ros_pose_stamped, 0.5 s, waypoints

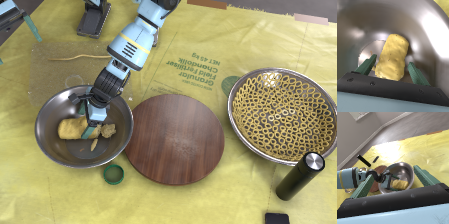R 465 -180 329, 66 66 -36, 61 -75 -27, 110. L 508 -22 48, 23 -41 -88, -93 -36 -7, 87. Camera 1102 250 1124, -54 0 -84, -13 99 8
right_pose: {position: {x: 0.4655, y: -0.1799, z: 0.3287}, orientation: {x: -0.801, y: -0.203, z: -0.483, w: 0.291}}
right_gripper: {position: 0.1100}
left_pose: {position: {x: 0.5084, y: -0.0219, z: 0.0482}, orientation: {x: 0.795, y: -0.557, z: 0.216, w: 0.105}}
left_gripper: {position: 0.0869}

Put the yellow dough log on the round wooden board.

right_pose: {position: {x: 0.4653, y: -0.1801, z: 0.3290}, orientation: {x: -0.801, y: -0.203, z: -0.483, w: 0.291}}
left_pose: {position: {x: 0.5084, y: -0.0219, z: 0.0342}, orientation: {x: 0.795, y: -0.557, z: 0.216, w: 0.106}}
